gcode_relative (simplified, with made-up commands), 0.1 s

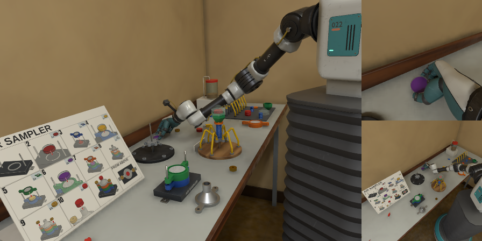R 311 -763 14, 59 -15 -79, -25 -97 0, 32, tips 16 13 124, 15 77 125, 6 44 69, -10 40 61, -21 40 55. Base. Camera 862 423 461, -48 -83 -28, -85 52 -7

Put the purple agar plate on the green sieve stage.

G91 G1 X0.0 Y0.0 Z0.0 A0.0 B0.0 C0.0 S17.7
M100 (middle) 0.0 0.0 -1.0
M100 (little) -0.5 -0.2 -1.5
